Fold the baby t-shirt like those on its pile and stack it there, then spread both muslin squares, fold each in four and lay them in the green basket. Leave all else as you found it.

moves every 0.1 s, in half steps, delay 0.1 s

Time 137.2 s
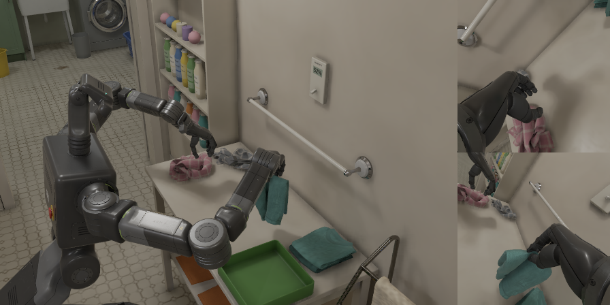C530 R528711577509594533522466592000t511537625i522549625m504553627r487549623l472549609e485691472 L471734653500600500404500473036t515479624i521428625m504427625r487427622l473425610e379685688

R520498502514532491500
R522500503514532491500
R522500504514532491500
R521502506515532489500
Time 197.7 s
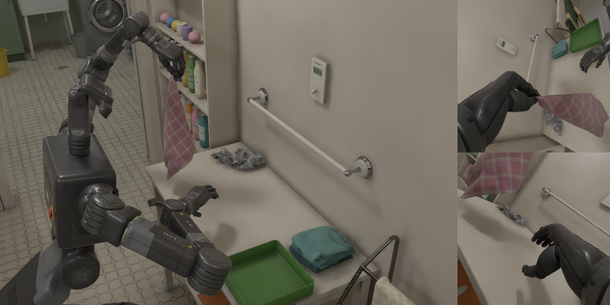C530 R473750592528582550540443572061t515509624i521584625m504584625r487585622l472586609e483719478 L450652652520597515415510551000t513450622i523448626m504447627r487453622l472451609e368658682

L495500493509538498500
L495500495507538497500
L495498493507538497500
L495498493507538497500e510502500
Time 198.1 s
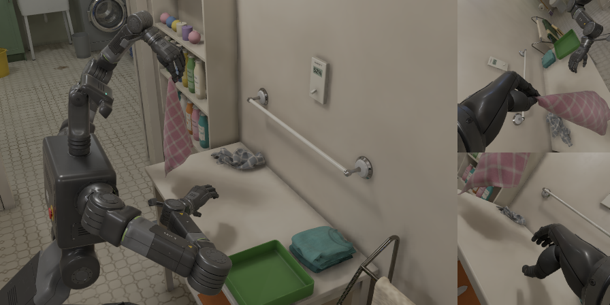C530 R473749592528582550540443572061t515509624i521584625m504584625r487585622l472586609e483719478 L450652651526596513432508573000t512450622i523448626m504446627r487453622l472451609e371660683

L495498493507536495500
L495500493505536495500
L495500495505538495500
L497500495505538495500
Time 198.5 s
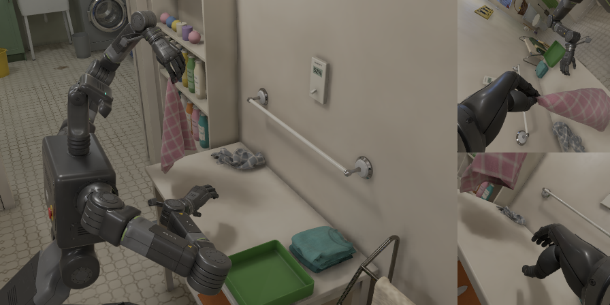C530 R473749592528582550540443572061t515509624i521584625m504584625r487585622l472586609e483719478 L449652650532594510454506589000t512450622i523448626m504446627r487453622l472451609e373661683

L497500495505538495500
L495498495505538495500
L495498495505538495500
L495500495505536495500e517500495
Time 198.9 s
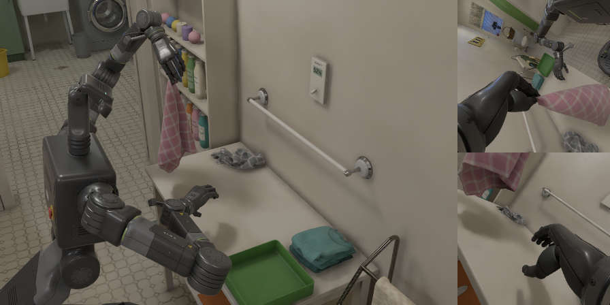C530 R473749592528582550540443572061t515509624i521584625m504584625r487585622l472586609e483719478 L449652649538592503484504599000t512450622i523448626m504446627r487453622l472451609e379663683

L495500495504538493500
L495498495504538493500
L497498495502538492500
L497500495501536494500
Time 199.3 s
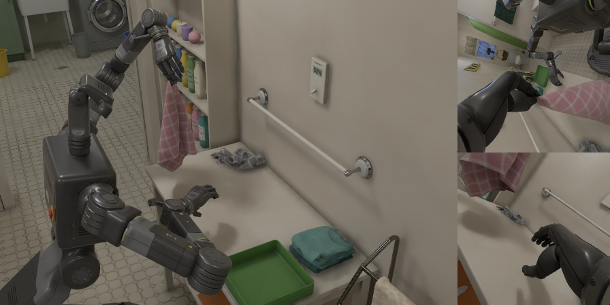C530 R473749592528582550540443572061t515509624i521584625m504584625r487585622l472586609e483719478 L448652648542590495508502600000t512450622i523448626m504446627r487453622l472451609e382663682

L497500495501536494500
L497500495501532494500
L497498495501520496500e509498496
hold
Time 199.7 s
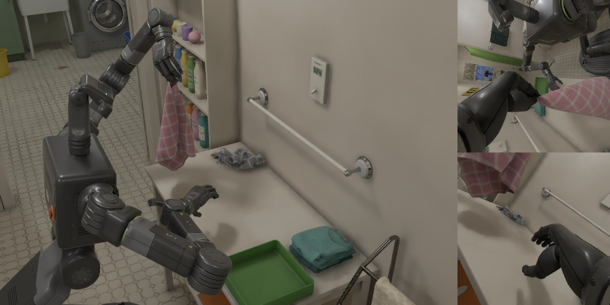C530 R473749592528582550540443572061t515509624i521584625m504584625r487585622l472586609e483719478 L448653647544589485532501595000t512450622i523448626m504446627r487453622l472451609e387664681

hold
hold
hold
hold
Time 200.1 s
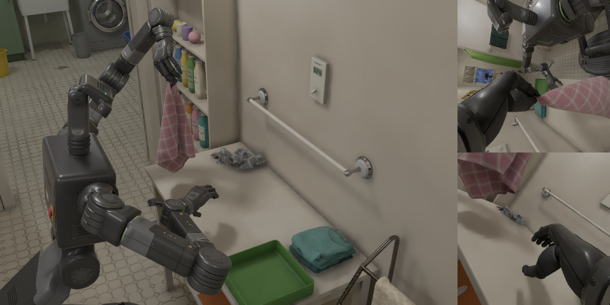C530 R473750592528582550540443572061t515509624i521584625m504584625r487585622l472586609e483719478 L448653647544589484532501595000t512449622i523448626m504446627r487453622l472451609e387663681

hold
hold
hold
L498498500
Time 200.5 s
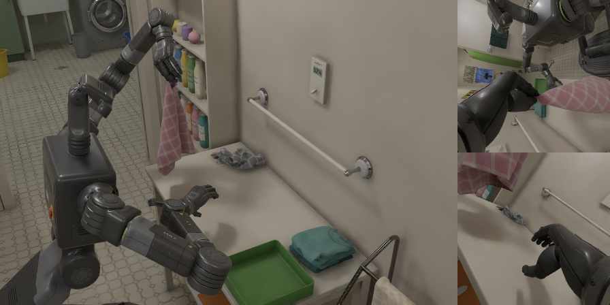C530 R473749592528582550540443572061t515509624i521584625m504584625r487585622l472586609e483719478 L448653647544589485532501595000t512449622i523448626m504446627r487453622l472451609e387663681

hold
hold
L498498498
hold
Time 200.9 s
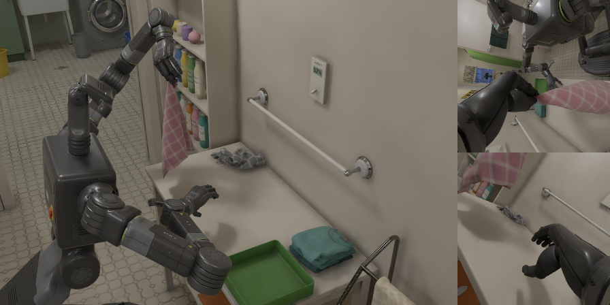C530 R473749592528582550540443572061t515509624i521584625m504584625r487585622l472586609e483719478 L448653647544589485532501595000t512449622i523448626m504446627r487453622l472451609e387663681

hold
hold
hold
hold
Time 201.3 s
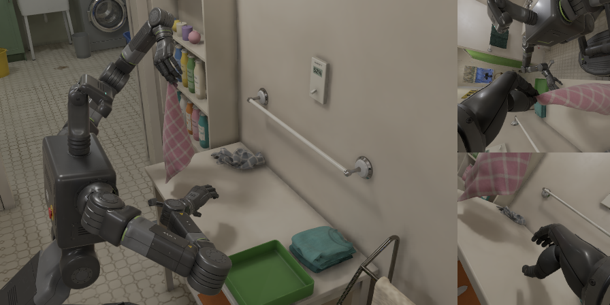C530 R473749592528582550540443572061t515509624i521584625m504584625r487585622l472586609e483719478 L448653647544589485532501595000t512449622i523448626m504446627r487453622l472451609e387663681

hold
hold
hold
hold
